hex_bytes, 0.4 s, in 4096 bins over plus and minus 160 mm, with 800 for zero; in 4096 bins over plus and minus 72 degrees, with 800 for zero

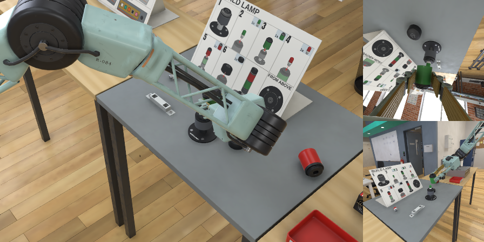R 95 846 961, -22 51 83, -95 10 -31, 52. Base. Camera 1009, 0 69 72, 100 0 0

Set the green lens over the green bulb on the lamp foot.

7978979698696C08B6BF5800800800
